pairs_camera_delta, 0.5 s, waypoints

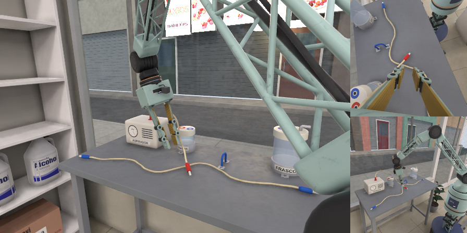R -18 100 889, 31 95 10, -79 32 -52, 32. Base. Camera 435, -3 -97 -24

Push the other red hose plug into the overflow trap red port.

position x=+62 y=+42 z=-23 rotation rx=+4.6 ry=+15.7 rz=+14.5 | base forward=+0 left=+0 turn_left=+0.0
